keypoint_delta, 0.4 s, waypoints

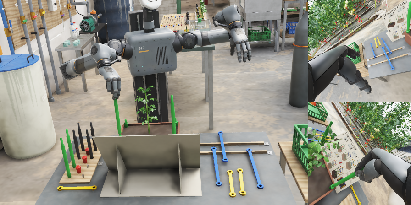R -215 564 1376, 0 98 -22, 47 -19 -86, 0, tips 17 39 122, 24 47 123, 6 54 125, -14 43 56. L 373 505 1634, 0 100 0, -21 0 98, 96, tips 17 13 122, 29 -106 123, 6 -107 125, -18 -107 121. Base. Camera 910, -3 40 91, 100 8 0

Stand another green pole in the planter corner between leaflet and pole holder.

R500511501t504526487i499488494m500482490r500500500 L501500500 B500500500
